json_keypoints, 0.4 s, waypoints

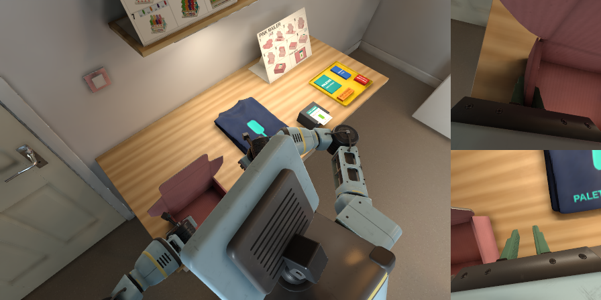R 511 -248 130, 31 1 -95, 0 -100 -1, 28. L 516 130 27, 46 0 -89, -1 -100 0, 9. Base. Camera 162 177 1090, 41 -36 -84, -66 -75 0
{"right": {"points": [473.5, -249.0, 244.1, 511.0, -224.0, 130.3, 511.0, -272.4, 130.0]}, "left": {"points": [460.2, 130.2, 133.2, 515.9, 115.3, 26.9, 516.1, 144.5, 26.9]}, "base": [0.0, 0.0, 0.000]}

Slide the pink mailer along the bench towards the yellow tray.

{"right": {"points": [532.0, -351.4, 250.3, 560.5, -296.6, 133.9, 560.6, -405.5, 133.6]}, "left": {"points": [417.2, 169.6, 132.1, 473.0, 158.7, 26.0, 473.2, 179.2, 25.9]}, "base": [0.1, 0.3, 0.000]}
